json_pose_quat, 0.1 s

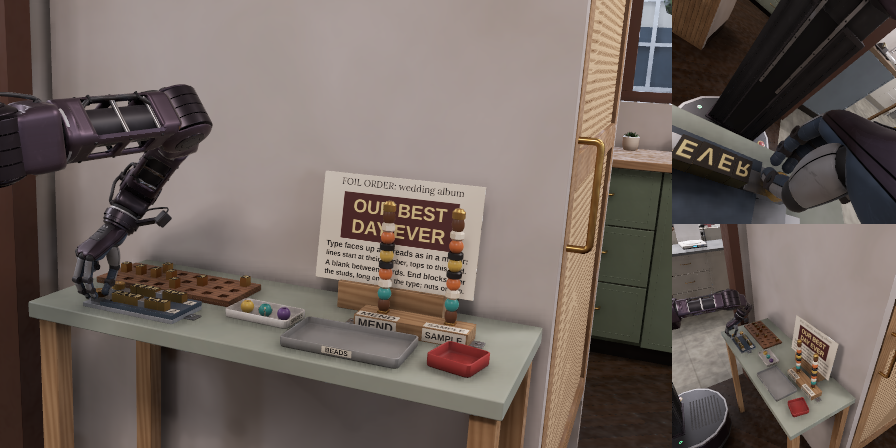R 387 -11 30, -1 0 -100, -98 17 1, 9, tips 22 35 101, 20 55 105, 5 58 106, -9 36 47, -18 35 43. Base. Camera -551 -1042 462, 84 49 -21, 51 -86 5
{"arm": {"position": [0.387, -0.011, 0.030], "rotation": [0.005, 0.643, -0.766, -0.001], "gripper": 0.009, "thumb": [0.022, 0.035, 0.101], "index": [0.020, 0.055, 0.105], "middle": [0.005, 0.058, 0.106], "ring": [-0.009, 0.036, 0.047], "little": [-0.018, 0.035, 0.043]}, "base": [0.000, 0.000, 0.000]}

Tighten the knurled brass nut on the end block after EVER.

{"arm": {"position": [0.391, -0.008, 0.030], "rotation": [0.001, 0.643, -0.766, -0.001], "gripper": 0.035, "thumb": [0.008, 0.010, 0.104], "index": [0.020, 0.059, 0.105], "middle": [0.005, 0.060, 0.105], "ring": [-0.009, 0.034, 0.052], "little": [-0.018, 0.034, 0.046]}}
